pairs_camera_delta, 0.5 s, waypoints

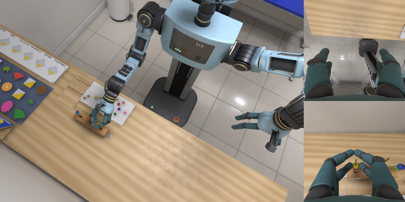R -265 114 934, -46 86 20, -86 -49 14, 0, tips 19 -8 131, 19 7 131, -19 19 131, -19 -11 131. L 349 103 654, -6 37 93, -88 -45 12, 112, tips 19 66 131, 19 -66 131, -19 -66 131, -19 66 131. Base. Camera 1078, 6 -37 -93

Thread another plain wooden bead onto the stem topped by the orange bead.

R: position x=+22 y=-38 z=+20 rotation rx=+2.4 ry=-0.1 rz=-2.5 grip=+22 thumb thumb_x=+0 thumb_y=-11 thumb_z=+0 index index_x=+0 index_y=+13 index_z=+1 middle middle_x=+0 middle_y=+1 middle_z=+0 ring ring_x=+0 ring_y=-8 ring_z=+0 | L: position x=+0 y=+0 z=+0 | base forward=+0 left=+0 turn_left=+0.0
